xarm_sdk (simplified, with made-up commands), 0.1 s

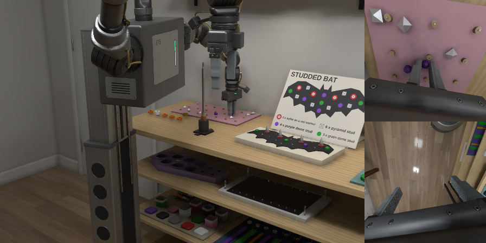R 477 -416 450, 0 0 -100, 0 100 0, 110. L 160 738 24, 0 0 -100, -41 -91 0, 17. Base. Camera 804 -1465 679, -37 88 -29, 92 38 -2
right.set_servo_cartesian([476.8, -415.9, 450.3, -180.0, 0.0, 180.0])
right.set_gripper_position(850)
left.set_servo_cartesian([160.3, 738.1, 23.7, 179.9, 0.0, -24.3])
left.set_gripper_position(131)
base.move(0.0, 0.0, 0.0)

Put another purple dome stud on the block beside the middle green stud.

right.set_servo_cartesian([476.9, -416.2, 450.2, -180.0, 0.0, 180.0])
left.set_servo_cartesian([160.4, 738.2, 30.5, 180.0, 0.0, -24.3])
left.set_gripper_position(0)
